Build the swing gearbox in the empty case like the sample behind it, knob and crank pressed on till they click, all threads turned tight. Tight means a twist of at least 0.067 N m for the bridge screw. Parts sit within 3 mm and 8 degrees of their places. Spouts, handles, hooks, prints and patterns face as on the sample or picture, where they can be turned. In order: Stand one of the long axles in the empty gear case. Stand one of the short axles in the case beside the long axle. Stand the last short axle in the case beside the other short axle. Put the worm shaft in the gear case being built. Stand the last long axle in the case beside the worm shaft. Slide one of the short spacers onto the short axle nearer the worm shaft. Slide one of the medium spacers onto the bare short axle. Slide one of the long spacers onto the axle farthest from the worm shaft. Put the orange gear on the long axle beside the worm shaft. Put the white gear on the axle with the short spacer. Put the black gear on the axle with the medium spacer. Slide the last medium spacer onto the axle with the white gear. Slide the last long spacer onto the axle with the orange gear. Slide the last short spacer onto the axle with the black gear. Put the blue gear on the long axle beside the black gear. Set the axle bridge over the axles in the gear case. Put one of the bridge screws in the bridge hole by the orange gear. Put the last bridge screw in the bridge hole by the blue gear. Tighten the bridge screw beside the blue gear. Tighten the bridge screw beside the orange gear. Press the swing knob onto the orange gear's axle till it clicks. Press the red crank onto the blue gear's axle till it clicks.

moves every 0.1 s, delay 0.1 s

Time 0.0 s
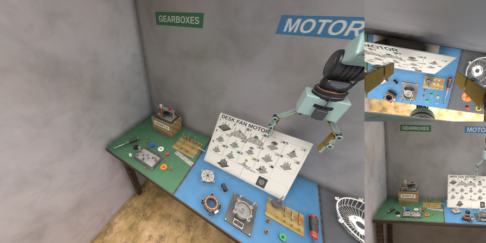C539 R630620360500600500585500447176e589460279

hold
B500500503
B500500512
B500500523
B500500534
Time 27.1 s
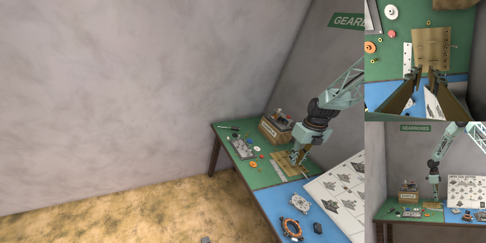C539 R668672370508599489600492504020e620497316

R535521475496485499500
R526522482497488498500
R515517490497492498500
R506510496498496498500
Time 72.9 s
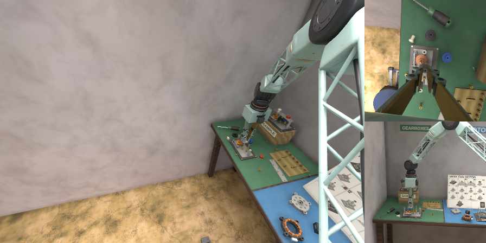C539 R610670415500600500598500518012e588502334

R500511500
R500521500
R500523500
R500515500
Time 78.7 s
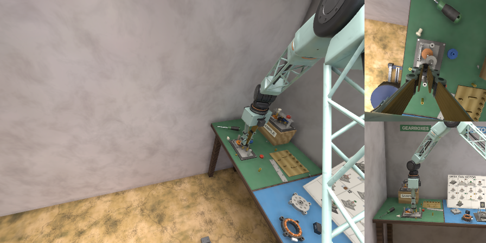C539 R607670408500600500597500525013e587498331

R499508501
R499516502
R500517502
R500510501
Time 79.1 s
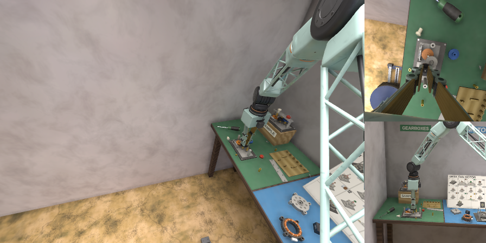C539 R607674408500600500597500525013e587501333

R500505500
hold
R500501500
hold
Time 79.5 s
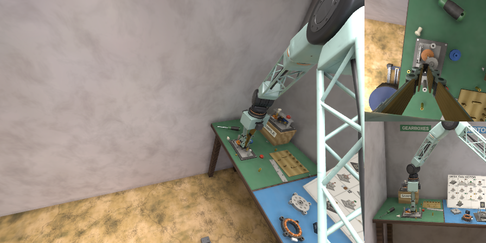C539 R607676409500600500597500525013e587502334

R500501500500500500510
R500501500500500500505
hold
hold
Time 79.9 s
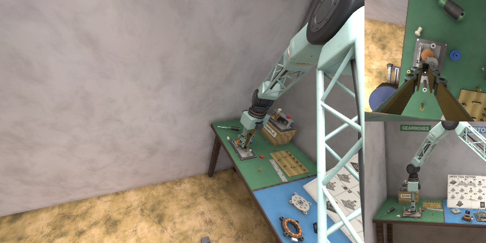C539 R607676409500600500597500525022e587502334

hold
hold
R500498500
R500486500
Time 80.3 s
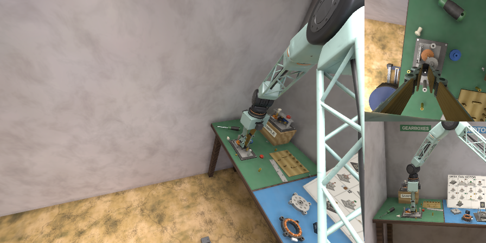C539 R607677409500600500597500525018e587502334

R503472500500500500503
R516469500
R533476501
R546489501
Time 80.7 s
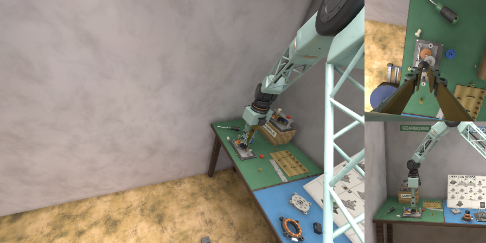C539 R610667409501600501597499525020e588497330

R552498500
R554506501500501500500
R553510500
R552514501
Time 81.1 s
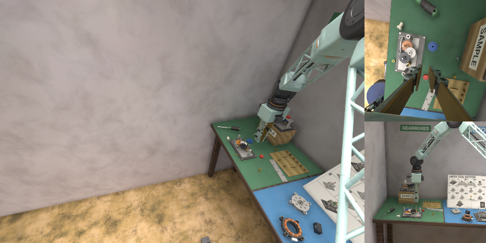C539 R631665409499600500597501525021e600500328

R552517501
R551521501
R546524500
R534526500
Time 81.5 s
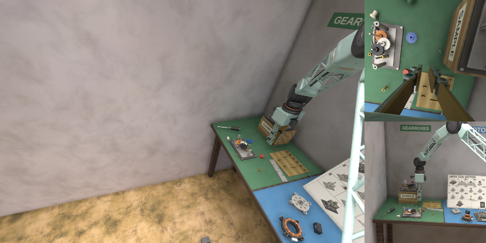C539 R654672409498600499597502525021e615510330

R521524500
R509515500
hold
hold
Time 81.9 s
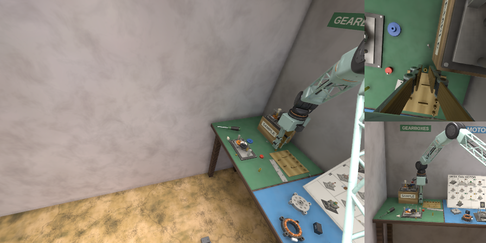C539 R664681409499600499597502525021e622518332

hold
hold
R499507500500501500500
R499514500
